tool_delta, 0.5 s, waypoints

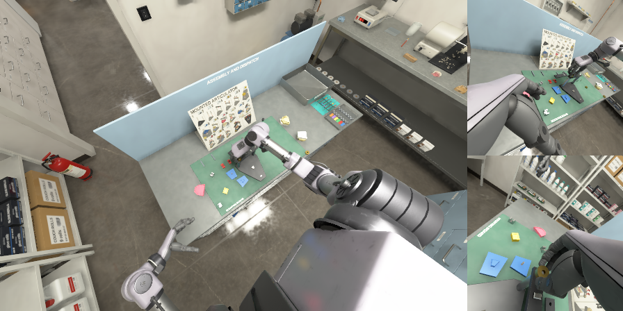R 32 813 340, -2 100 -2, -90 -3 -44, 18, tips 14 30 124, 22 63 126, 5 63 125, -12 41 57, -27 39 53. L -165 718 -37, 82 55 16, 32 -21 -92, 96, tips 15 12 123, 26 -105 124, 5 -106 125, -16 -106 122, -40 -102 103. Base. Head -48 66. Camera 962, 0 91 41, 100 0 0

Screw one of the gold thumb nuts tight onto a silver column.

R501500500499495618486t503517495i499491497m500492496r500501499l500501499 L499500500501500499500i500500500m500500500 B500500500
